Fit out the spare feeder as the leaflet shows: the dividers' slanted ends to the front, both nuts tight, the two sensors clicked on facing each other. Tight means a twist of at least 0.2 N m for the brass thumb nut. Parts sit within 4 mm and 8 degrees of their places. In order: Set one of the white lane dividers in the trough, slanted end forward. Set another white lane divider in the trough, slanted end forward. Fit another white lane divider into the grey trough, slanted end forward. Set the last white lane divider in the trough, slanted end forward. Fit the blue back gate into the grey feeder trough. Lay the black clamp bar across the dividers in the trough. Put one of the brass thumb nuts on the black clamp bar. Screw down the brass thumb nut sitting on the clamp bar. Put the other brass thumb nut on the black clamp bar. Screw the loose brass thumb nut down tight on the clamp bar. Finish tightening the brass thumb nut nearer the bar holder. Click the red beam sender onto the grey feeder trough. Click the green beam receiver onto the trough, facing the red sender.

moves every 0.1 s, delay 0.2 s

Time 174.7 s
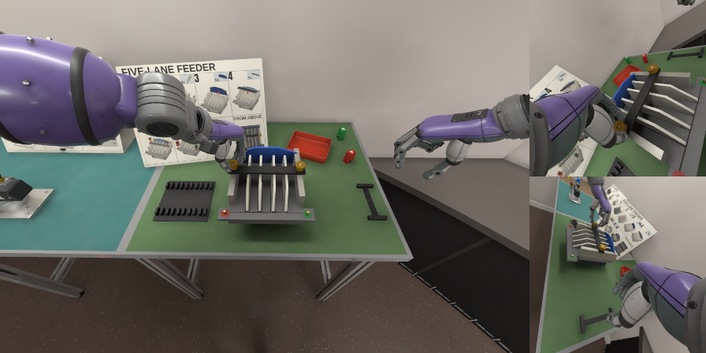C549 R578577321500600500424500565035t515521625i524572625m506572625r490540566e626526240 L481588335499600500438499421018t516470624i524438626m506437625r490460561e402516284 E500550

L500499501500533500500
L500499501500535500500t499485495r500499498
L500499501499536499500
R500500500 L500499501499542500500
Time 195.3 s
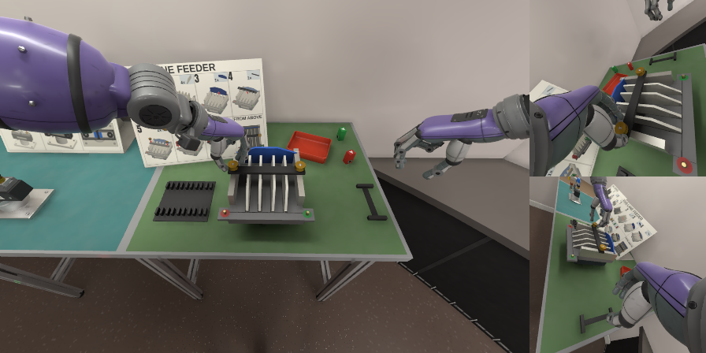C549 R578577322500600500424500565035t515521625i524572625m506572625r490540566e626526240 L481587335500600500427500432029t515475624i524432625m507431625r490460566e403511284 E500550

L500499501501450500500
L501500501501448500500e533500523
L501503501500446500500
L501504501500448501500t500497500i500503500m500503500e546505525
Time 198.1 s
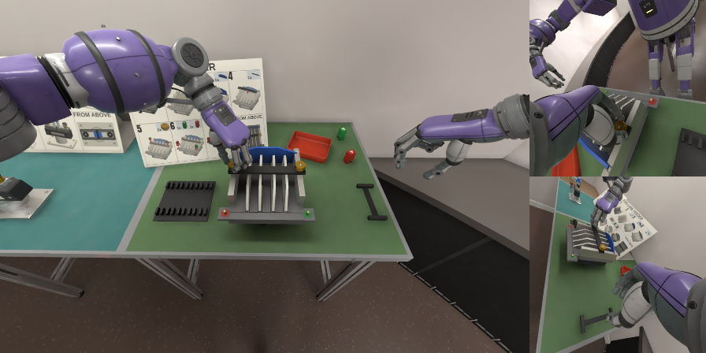C549 R578577321500600500424500565035t515521625i524572625m506572625r490540566e626526239 L481588335500600501429499570017t517469624i524437625m505437625r490457556e419530296 E500550

L501499499500561501500t493485495i498510497m501506497
L501499500499548501500e536495505
L500499500499524501500
Lt499485496m500503499
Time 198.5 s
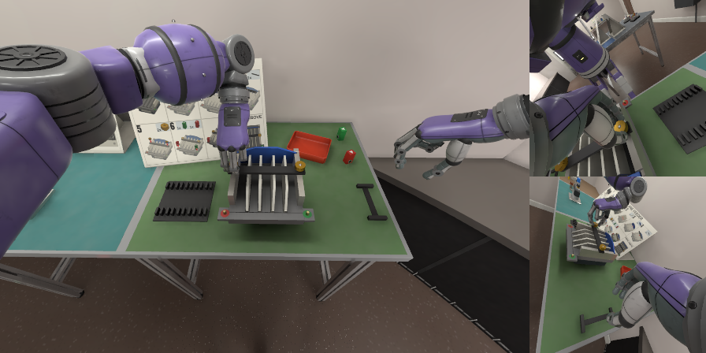C549 R578577321500600500424500565035t515521625i524572625m506572625r490540566e626526240 L481588335501600500508500600018t515470624i524437625m506439624r490457555e441530303 E500550

hold
hold
L498500500500499500500t500492498i499506499m500501500
L498499500500497500500t500500499i500501500m500500499
L498498500500492500500t500501500i500499500m500499500
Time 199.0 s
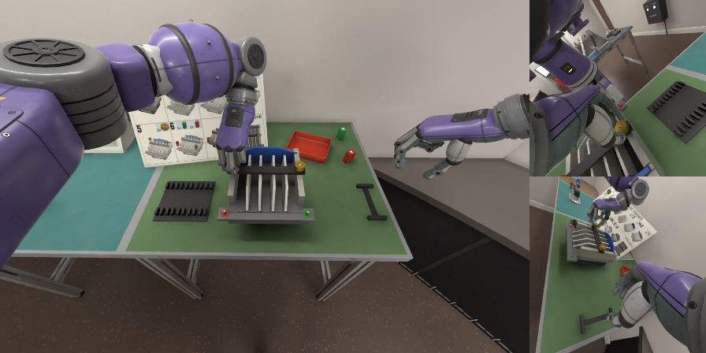C549 R578577321500600500424500565035t515521625i524572625m506572625r490540566e626526240 L481588335500600500519500598017t512470624i524436626m506439624r490457555e446529304 E500550

L499497500500485500500t500501500i500498500m500499500
L499496500500470500500t500502500i500497500m500498500
L500497500500455500500t500502500i500497500m500498500e466499494
L500498500500448500500t501505500i500495500m500493500r500501504
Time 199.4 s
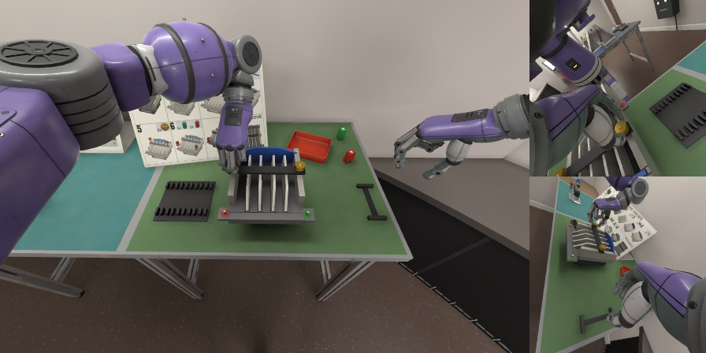C549 R578577321500600500424500565035t515521625i524572625m506572625r490540566e626526240 L481588335500600500507500600021t512472624i524435626m506437625r490457555e444529303 E500550

L499499500500445500500t502504500r500501505
L500500500500445499500m501495500r500501505e448498481
L500500500500445498500t502501500r500501506
L500499500500446498500t501501500r500501505e454491475
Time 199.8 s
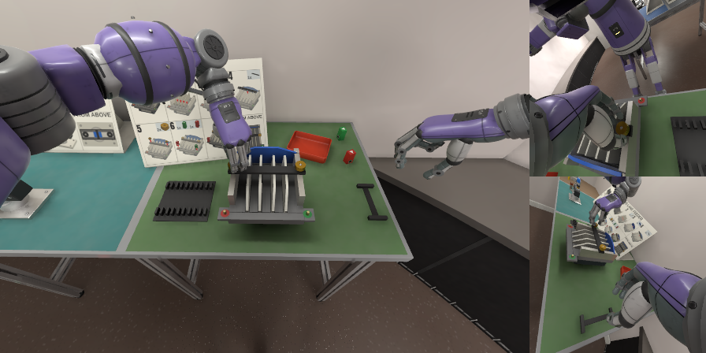C549 R578577321500600500424500565035t515521625i524572625m506572625r490540566e626526239 L481587335499600501448499585028t512475624i524430626m506433625r490458557e427529300 E500550

L500500500500447498500r500501505
L501501500500451498500
L501503499500456499500e482476484
L501502499500466499500
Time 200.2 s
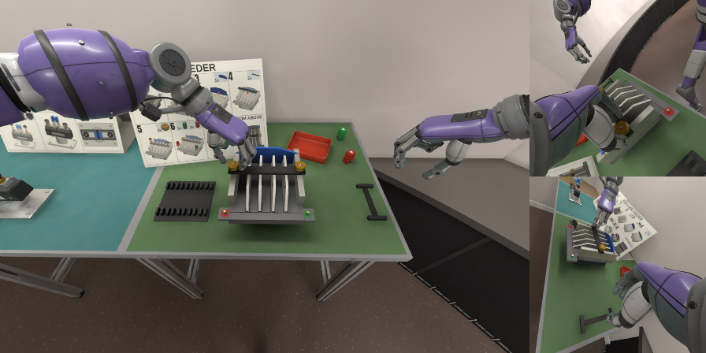C549 R578577322500600500424500565035t515521625i524572625m506572625r490540566e626526240 L481588336499600501401499512033t514477624i524429626m507430625r490459565e408526290 E500550

L501502499500479498500e496482494
L500503500500490498500t501496500i500507499m500504500
hold
Li500507499
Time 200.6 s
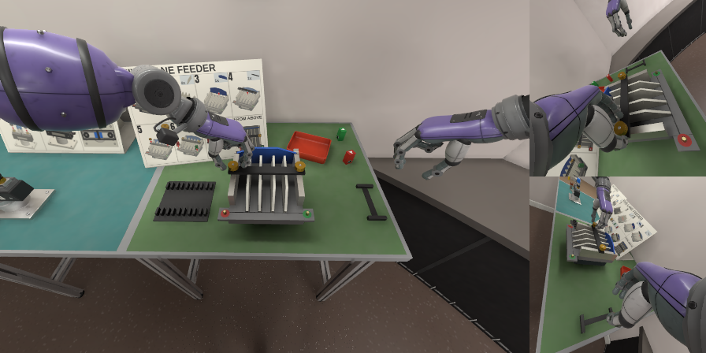C549 R578577322500600500424500565035t515521625i524572625m506572625r490540566e626526240 L481589335500600500408500462033t514477624i524429626m507430625r490460566e403517285 E500550

Lt500497500i500505500m500504500
Lt500497500i500504500m500504500
Lt500501500i500504500m500504500
Li500499500m500504500
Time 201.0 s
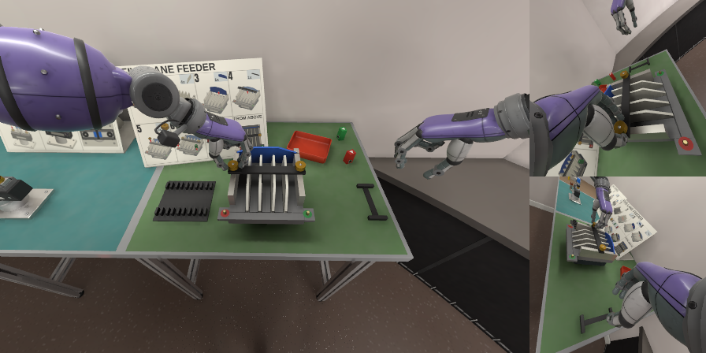C549 R578577321500600500424500565035t515521625i524572625m506572625r490540566e626526239 L481589335501600500409501459024t515474624i524436625m507434625r490460566e403516285 E500550

Lm500504500
Lt500493499i499504499m500502499
Lt502479494i498511497m499508496r500500497
Lt502475492i498513496m499510495
Lt503475492i498513496m499511495r500500497
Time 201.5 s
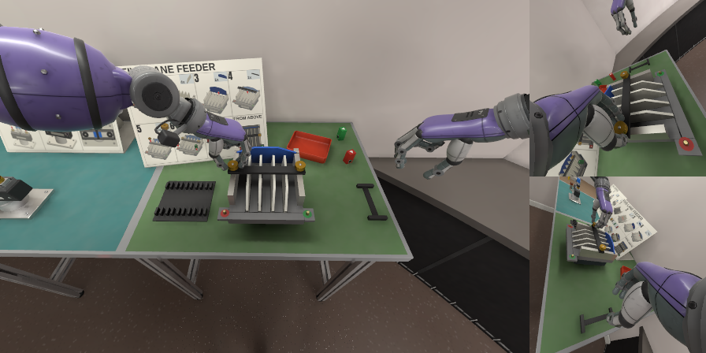C549 R578577321500600500424500565035t515521625i524572625m506572625r490540566e626526239 L481589335501600500409501459022t515474624i524437625m507438625r490460566e403516285 E500550

L500500500500503500500t503475491i498513495m499512495r500500497
L500500500500511501500i497513495r500500497
L500500500500517501500
L500500500500519500500r500500497
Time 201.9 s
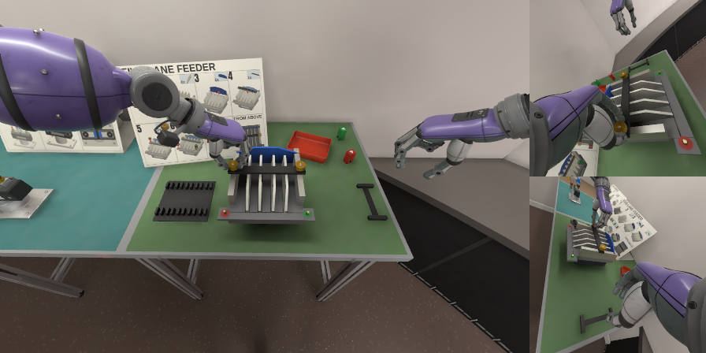C549 R578577321500600500424500565035t515521625i524572625m506572625r490540566e626526239 L481589335501600500408501461017t514471624i524439625m506439625r490459563e403517285 E500550

L499500500500519500500
L499500499500520500500e507508506
L500500499500520500500t499475490i498516494r500499498
L500500499500520500500t498471488i498518493m501512494
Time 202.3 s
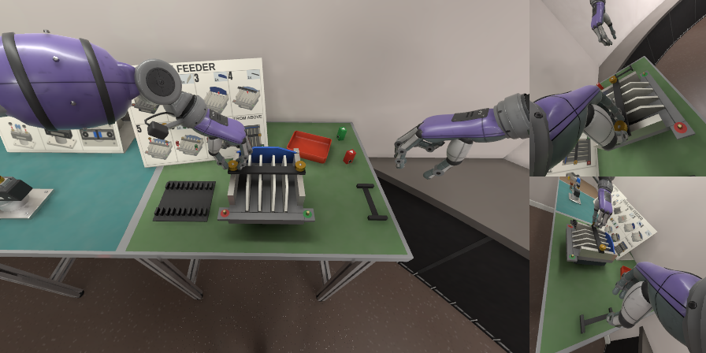C549 R578577321500600500424500565035t515521625i524572625m506572625r490540566e626526239 L481589335500600500401500487016t518470624i523438625m505440624r490459559e404523287 E500550

L500500499500519500500t496468486i497521492m501513493r500499498
L499500498500520500500t495467485i497522491r500499499
L499500498500520501500t493467485
L500500498500520501500r500499499e516501510
